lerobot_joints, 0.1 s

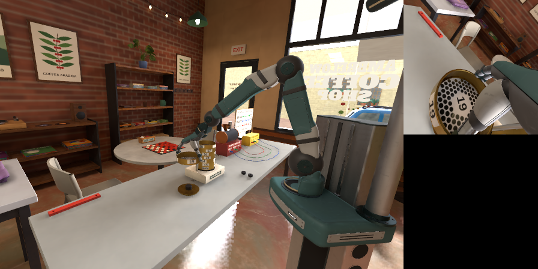R joints 36 11 120 12 0, 479 -288 231, 0 0 -100, 80 -59 0, 96, tips 16 -24 117, 22 111 120, 4 110 124. Torso joints 594. Base. Camera 527 577 550, -12 -97 -22, -99 12 4
{"j1.pos": 36.2, "j2.pos": 11.0, "j3.pos": 120.1, "j4.pos": 11.7, "j5.pos": 0.2, "grip.pos": 100, "thumb_x.pos": 16.2, "thumb_y.pos": -24.3, "thumb_z.pos": 116.9, "index_x.pos": 21.9, "index_y.pos": 111.3, "index_z.pos": 120.4, "middle_x.pos": 4.4, "middle_y.pos": 110.2, "middle_z.pos": 123.9, "t1.pos": 594.4, "forward.pos": 0.0, "left.pos": 0.0, "turn_left.pos": 0.0}

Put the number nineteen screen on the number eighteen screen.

{"j1.pos": 43.2, "j2.pos": 7.6, "j3.pos": 122.3, "j4.pos": 13.0, "j5.pos": 0.0, "grip.pos": 100, "thumb_x.pos": 12.6, "thumb_y.pos": -14.3, "thumb_z.pos": 119.9, "index_x.pos": 20.6, "index_y.pos": 85.2, "index_z.pos": 126.4, "middle_x.pos": 5.3, "middle_y.pos": 90.8, "middle_z.pos": 125.8, "t1.pos": 594.4, "forward.pos": 0.0, "left.pos": 0.0, "turn_left.pos": 0.0}
